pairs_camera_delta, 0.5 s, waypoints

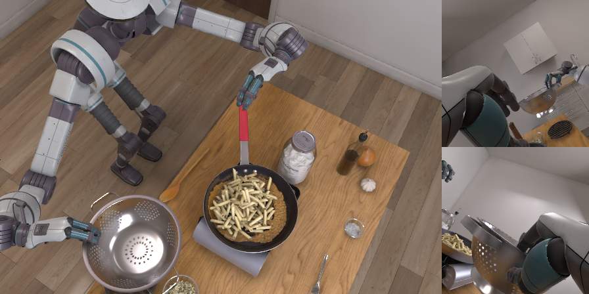R -378 266 1235, 70 38 60, 71 -32 -63, 0, tips 24 51 151, 31 74 153, 6 71 153. L 84 -150 1381, -43 84 33, 36 -18 91, 52, tips 22 -22 153, 30 -94 155, 6 -94 154. Camera 1479, 4 -51 -86

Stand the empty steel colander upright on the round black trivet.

R: position x=-47 y=+61 z=+34 rotation rx=-0.4 ry=+4.0 rz=+5.9 grip=-1 thumb thumb_x=+5 thumb_y=+30 thumb_z=-15 index index_x=-1 index_y=-13 index_z=-4 middle middle_x=+1 middle_y=-13 middle_z=-7 | L: position x=+0 y=-1 z=+0 grip=+1 thumb thumb_x=+0 thumb_y=+0 thumb_z=+0 index index_x=+0 index_y=+0 index_z=+0 middle middle_x=+0 middle_y=+0 middle_z=+0
